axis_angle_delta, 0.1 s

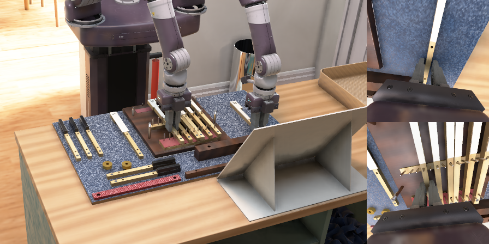R 466 -41 916, 0 0 -100, 0 100 0, 11. L 523 237 888, -1 0 -100, 1 100 0, 21. Base. Camera 1899 -732 1919, -76 39 -53, 42 91 6

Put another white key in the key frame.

right position: 0.0 0.0 0.0; rotation: -0.07 0.11 0.99 0.5; gripper: 2.6
left position: 0.0 0.0 0.0; gripper: 0.0
base: 0.0 0.0 0.0
